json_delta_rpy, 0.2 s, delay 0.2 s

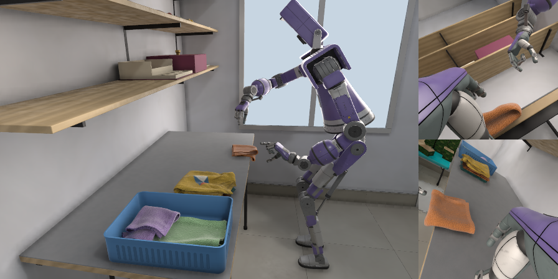R 478 -71 123, 6 12 -99, 41 90 13, 27, tips 15 18 124, 15 77 126, 7 43 75, -10 40 66. L 324 123 6, 89 -26 -37, -36 10 -93, 65, tips 15 8 124, 15 -101 125, 6 -43 74, -10 -40 66. Base. Camera 315 1580 569, 21 -92 -32, -98 -21 -3

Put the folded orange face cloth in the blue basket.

{"right": {"grip": 0.29}, "left": {"position": {"x": 14.9, "y": 0.8, "z": 0.5}, "rotation": {"roll": -0.5, "pitch": -2.2, "yaw": -0.1}, "grip": 0.69, "thumb": {"thumb_x": -0.1, "thumb_y": 1.0, "thumb_z": 0.0}}}
